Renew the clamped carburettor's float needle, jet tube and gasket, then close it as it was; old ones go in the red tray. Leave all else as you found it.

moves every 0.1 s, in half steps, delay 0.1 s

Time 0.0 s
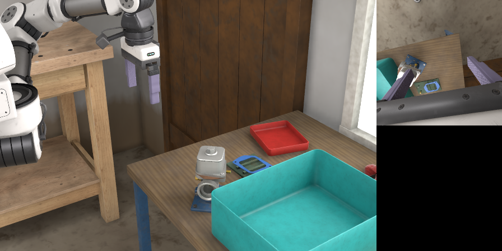C528 R472629537501600500448500585110e394596574

hold
R500494500
R500482500e500482500
R500466500e500464500
R500454500e500454500
R500448500e502454499
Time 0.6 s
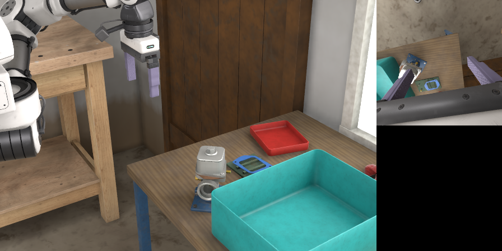C528 R472623537501600500448500585110e394592574

R500452500e502456499
R500456500e500458500
R500464500e500460500
R500476500e499468502
hold
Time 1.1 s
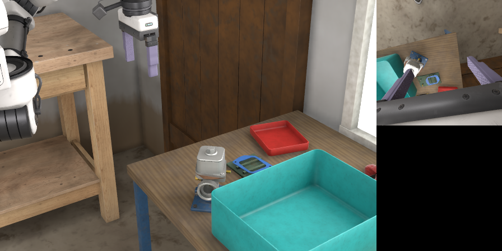C528 R472611537501600500448500585110e394580574

hold
hold
hold
hold
B503498500
B513492500
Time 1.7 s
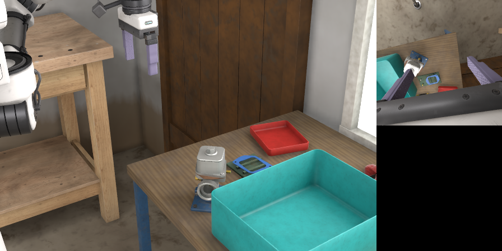C528 R472611537501600500448500585110e394579574

B525485500
B531482500
B527484500
B515491500
hold
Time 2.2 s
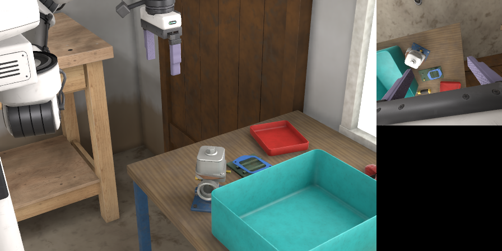C528 R486611537501600500448500585110e407579574

hold
hold
hold
hold
hold
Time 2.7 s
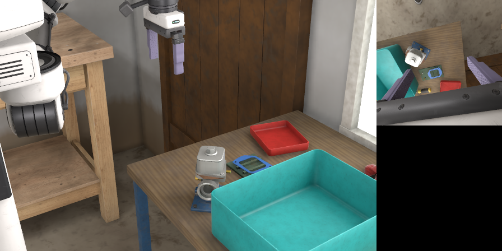C528 R486611537501600500448500585110e408579574

R536510503500484500500
R574520507500466500500
R596528510500456500500e583498503
R604532510502452499460e596510504
R608536509502450499460e602522504
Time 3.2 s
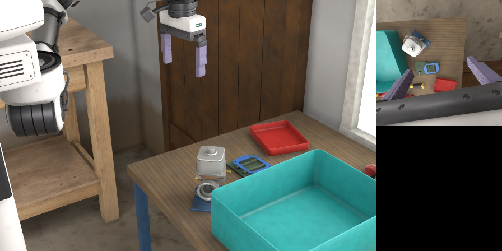C528 R499615538500600500432500573110e419577574

R608536509502450499460e597520497
R608540509499450498460e590510487
R606542511499452498463
R606542511501452498500
R606546509501452498500e590538481
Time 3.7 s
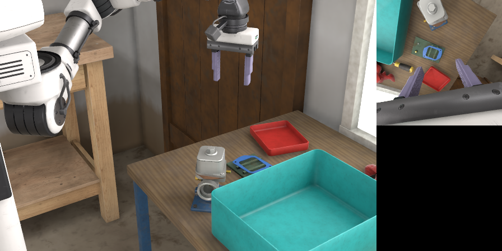C528 R528625541500600500406500535058e445580572

R603550508501452498500e590550481
R601556509501454498500
R600558509501454498500
R596560510499456498500
R593566509499458498500
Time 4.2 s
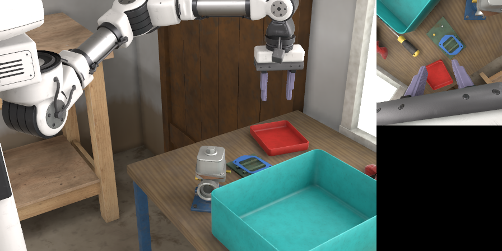C528 R556639543500600500400500492050e469590564

R589574508501460498500
R581582508501464498500
R570588508501468498500
R555596506501474498500
R540598504501482498500
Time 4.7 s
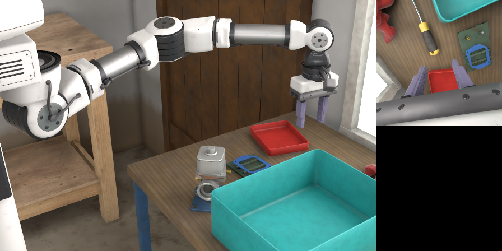C528 R578660545499600500409499458050e488603551

R525584502499490498500
R513562501499494498500
R504532501
hold
R500500500
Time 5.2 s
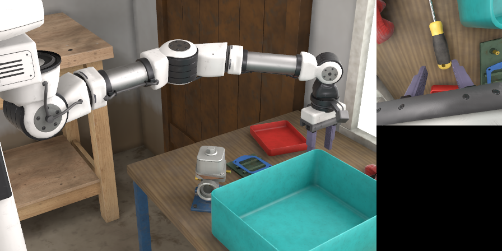C528 R584679546500600500414500449050e494613546

hold
R498506499499500502493
R492526492495498512500
R488546487489498520500
R491550488489498515500
R495542495496498507500
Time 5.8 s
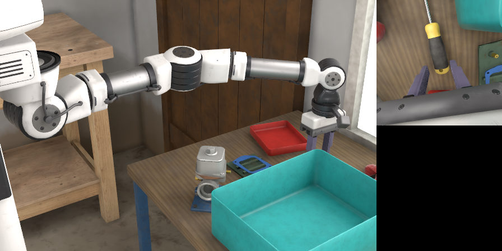C528 R583684544493600495415491448043e497618541

R498522501
hold
R500500500
R500500500500500500460
R500500500500500500460
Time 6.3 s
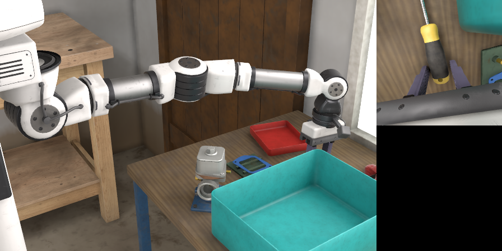C528 R582690544489599493416487448043e499621538

R500500500500500500460
R500500500500500500465
hold
hold
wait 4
R500472500500502500500
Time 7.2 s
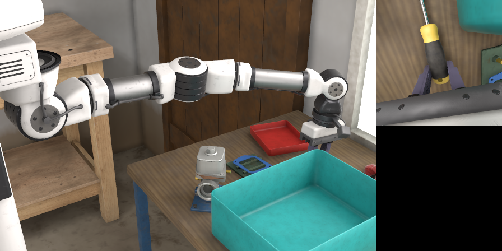C528 R582690544489599493416487448031e499621538

R498442501502502501500
R498412501505504503500
R498394501507508502500
R496384501511514503500
R492384502516518506500
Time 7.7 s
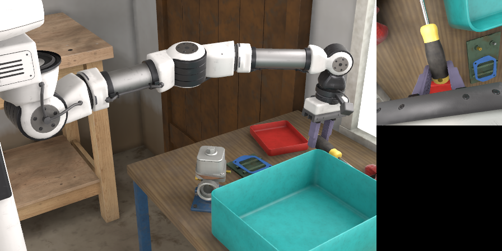C528 R581670544488599498413488452031e499612538

R493384504523526508500
R493384506532534510500
R491390506539542508500
R491400506545546507500
R492418508546548502500
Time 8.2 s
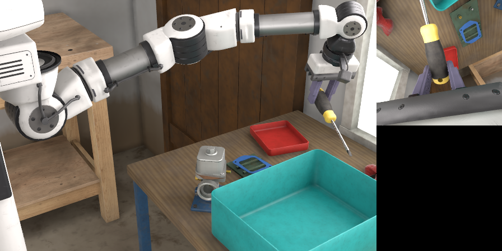C528 R579639545485594531403492478031e499595531

R495434505546548500500
R496448507543548497500
R499460504542546493500e455454533
R501472502541546489500e456478547
R501482498538546488500e461502556
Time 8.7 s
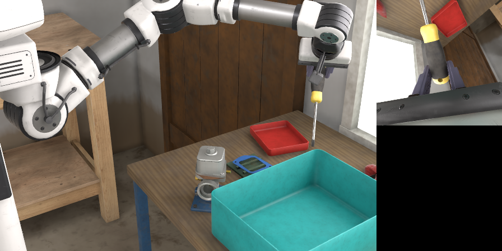C528 R579623547511572569402496520031e489578537

R501490496535544485500e463522563
R503500495534544481500e464540569
R503510495533542477500e465540563
R502524493531540475500e465526548
R502548493527538476500e469522539
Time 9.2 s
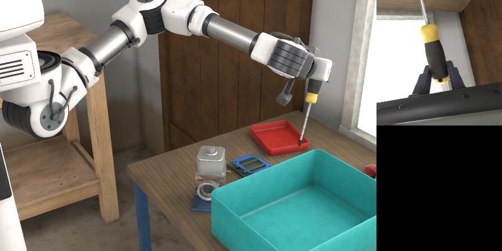C528 R579622546552541575418499557031e478584554

R500568492523536477500e476530535
R500584494516528483500e494530518
R499586496510516489500e508532506
R499564496
R499540498
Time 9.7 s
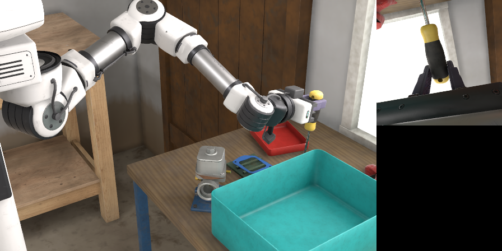C528 R579642544574519565434500575031e474592561

R500522500500500500500
R498518501
R498520501
hold
hold
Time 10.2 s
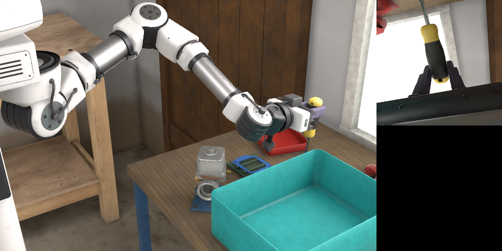C528 R579644544574516565434501575031e476595561

R487522491491500513500
R474522480483500521500
R468524471478500526500
R465526470475500529500
R470528473471500532500
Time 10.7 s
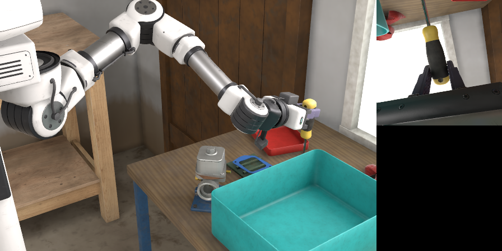C528 R574644540572529563434500575032e474592561

R479528483470500535500
R489528490470500535500
R495526495471500532500
R497526497471500532500
R498524499470500535500
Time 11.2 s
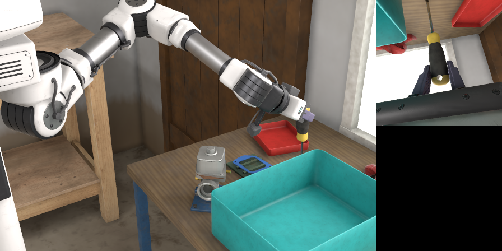C528 R571646537561559554434500575032e470589563

R497524497470500535500
R497522497469500533500
R497522497469500533500
R499522496469500533500
R498522494471500532500
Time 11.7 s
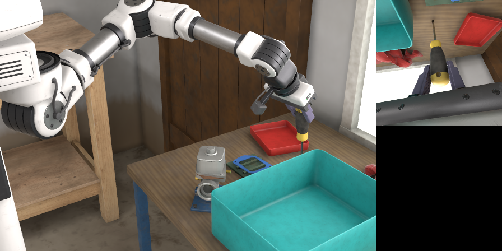C528 R570647537542583537434500575032e470589563

R498520494471500532500
R497520495469500533500
R496518493469502533500
R496516493471502530500
R498516492472500528500
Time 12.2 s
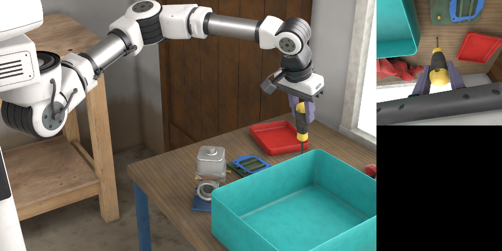C528 R570648536519597517434499575032e475593561

R498514492480500520500
hold
hold
hold
R499492496
R499470496
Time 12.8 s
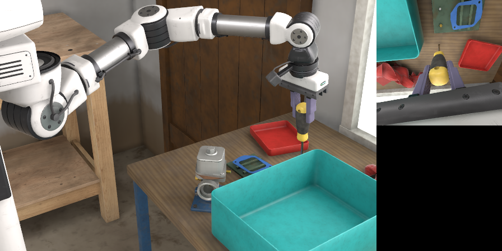C528 R569648536510599510434499575031e478596559

R493442496
R483426490498498501500
R464418481499498502500
R445418471499496502500
R426424463497496503500
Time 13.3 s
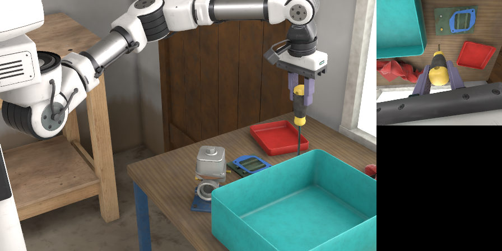C528 R565633533508600506434500575031e476589558

R417434460495496505500
R412444457495494505500
R409450453495494505500
R406456450495494505500
R404462451495494505500
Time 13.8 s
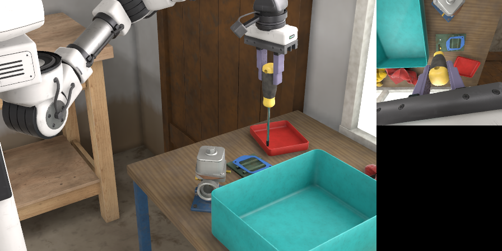C528 R543616522505600503430501572031e464578562

R402470451496494507500
R407478452495494505500
R431498464497496505500
R457516478497498503500
R480518489499498502500
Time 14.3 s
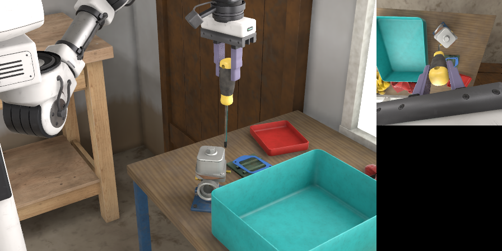C528 R520609510501600501427500568031e452573565

hold
hold
hold
R508500490500516500500
R511502479498530501500
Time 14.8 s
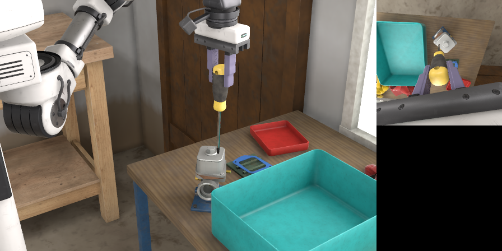C528 R517611508500600500426500567031e451574566

R512504476500536500500
R511508480500536500500
R505520488500538500500
R501532498500540500500
R500538500498540501500
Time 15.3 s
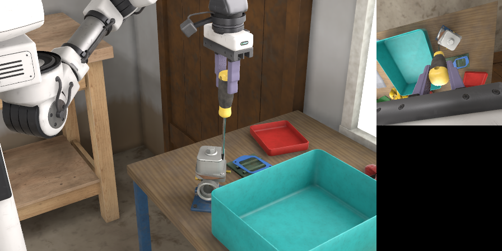C528 R520613504500600500451500587031e459579565

R498538501498538501500
R498530501500524500500
R500518500
R500506500500502500500
hold
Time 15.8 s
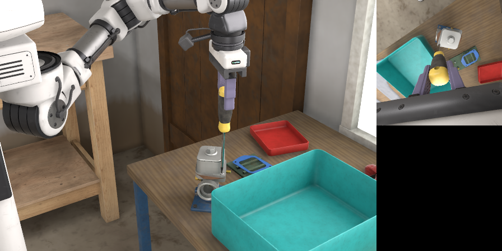C528 R520622504499600500476500597031e461586568

hold
R500504500
hold
R500506500
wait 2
R500492500
R500482500500508500500
R499484496500548500500e510506497
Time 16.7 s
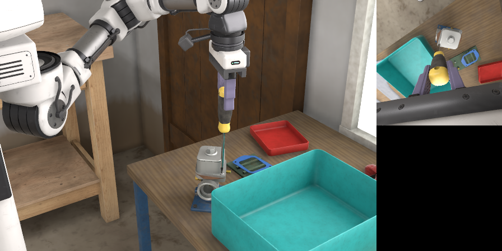C528 R520621504500600500476500597031e461586568

R498496494500584500500e506502498
R501504496500562500500e498492499
R499502498500522500500
hold
hold
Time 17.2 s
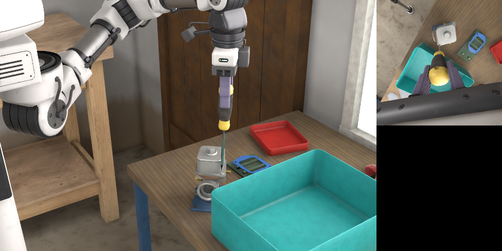C528 R520620503500600500519500598031e462586567

R502506501500500500500
R504512501
R502514499
R500510500
R500504500
